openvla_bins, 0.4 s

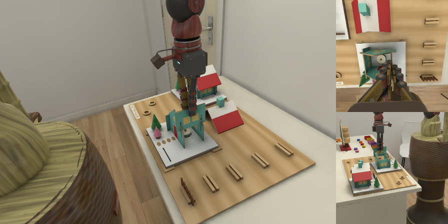R 67 -7 571, 11 81 57, 39 49 -78, 2. Camera 475, -11 -82 -57

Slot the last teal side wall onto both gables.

130 135 132 128 128 128 0
